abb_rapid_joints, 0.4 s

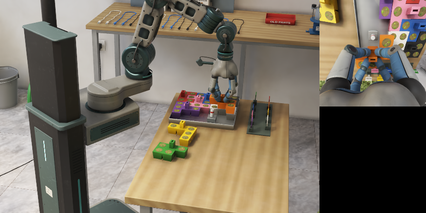R joints 3 55 10 113 0 57 -48, 408 -297 914, 0 0 -100, 98 -18 0, 22, tips 0 -20 157, 20 0 158, 0 21 157, -21 0 157. Torso joints 539. Base. Camera -1010 -1463 1740, 61 66 -43, 74 -68 1
MoveAbsJ [2.9,54.9,10.2,112.9,0.1,56.9,-47.5], vmax, fine, tool0;
g_MoveTo 21.7;
Set_thumb [0.0,-19.8,157.2];
Set_index [20.1,0.0,157.7];
Set_middle [0.0,21.0,157.3];
Set_ring [-20.7,0.0,157.1];
Set_torso [538.6];
Set_base [0.0,0.0,0.0];

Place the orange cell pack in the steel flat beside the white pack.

MoveAbsJ [2.8,55.9,13.3,116.1,-1.1,50.3,-46.8], vmax, fine, tool0;
g_MoveTo 6.7;
Set_thumb [0.0,-14.5,155.0];
Set_index [10.8,0.0,153.6];
Set_middle [0.0,12.0,153.3];
Set_ring [-12.4,0.0,153.2];
